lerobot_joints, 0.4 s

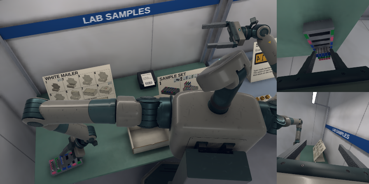R joints 53 39 -31 114 -58 57 -38, 526 -40 562, -7 100 -7, 100 7 4, 128. L joints 42 95 -123 122 24 -75 4, 25 707 67, -32 64 -70, -89 -45 0, 56. Torso joints 904. Base. Camera -359 239 1292, 58 5 -81, 6 -100 -2
{"right_j1.pos": 52.7, "right_j2.pos": 38.6, "right_j3.pos": -30.6, "right_j4.pos": 114.5, "right_j5.pos": -57.9, "right_j6.pos": 57.3, "right_j7.pos": -38.2, "right_grip.pos": 100, "left_j1.pos": 42.3, "left_j2.pos": 95.2, "left_j3.pos": -123.0, "left_j4.pos": 122.1, "left_j5.pos": 24.4, "left_j6.pos": -75.4, "left_j7.pos": 3.7, "left_grip.pos": 44, "t1.pos": 904.3, "forward.pos": 0.0, "left.pos": 0.0, "turn_left.pos": 0.0}

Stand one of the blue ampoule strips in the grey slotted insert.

{"right_j1.pos": 52.7, "right_j2.pos": 38.6, "right_j3.pos": -30.6, "right_j4.pos": 114.5, "right_j5.pos": -57.9, "right_j6.pos": 57.3, "right_j7.pos": -38.2, "right_grip.pos": 100, "left_j1.pos": 42.2, "left_j2.pos": 94.9, "left_j3.pos": -123.1, "left_j4.pos": 122.1, "left_j5.pos": 24.2, "left_j6.pos": -75.8, "left_j7.pos": 4.3, "left_grip.pos": 58, "t1.pos": 904.3, "forward.pos": 0.1, "left.pos": 0.0, "turn_left.pos": 0.0}
